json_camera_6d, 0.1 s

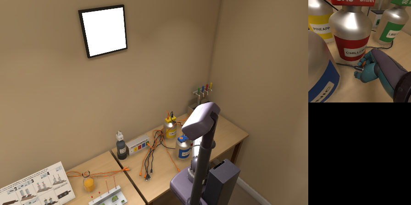R 372 406 1896, -46 67 58, 20 -55 81, 11, tips 15 29 124, 16 65 125, 6 44 75, -10 40 66, -22 39 60. Base. Camera 2266, 0 -81 -58
{"arm": {"position": [0.372, 0.406, 1.896], "rotation": [-0.865, -0.488, -0.118, 0.203, -0.554, 0.807], "gripper": 0.011, "thumb": [0.015, 0.029, 0.124], "index": [0.016, 0.065, 0.125], "middle": [0.006, 0.044, 0.075], "ring": [-0.010, 0.040, 0.066], "little": [-0.022, 0.039, 0.060]}, "base": [0.000, 0.000, 0.000]}

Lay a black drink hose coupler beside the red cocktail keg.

{"arm": {"position": [0.375, 0.409, 1.912], "rotation": [-0.872, -0.466, -0.148, 0.160, -0.558, 0.814], "gripper": 0.011, "thumb": [0.015, 0.028, 0.124], "index": [0.015, 0.065, 0.125], "middle": [0.006, 0.044, 0.075], "ring": [-0.009, 0.040, 0.066], "little": [-0.021, 0.039, 0.060]}, "base": [0.000, 0.000, 0.000]}
